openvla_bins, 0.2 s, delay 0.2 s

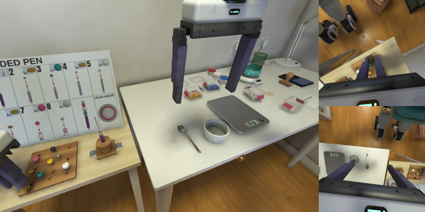R 103 -34 328, 0 79 61, -95 20 -25, 128. L -360 191 367, 0 79 61, -100 0 0, 20. Base. Camera 1196, 0 -79 -61

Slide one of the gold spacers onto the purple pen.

128 128 128 128 128 128 255 128 128 128 128 128 128 40 128 128 128
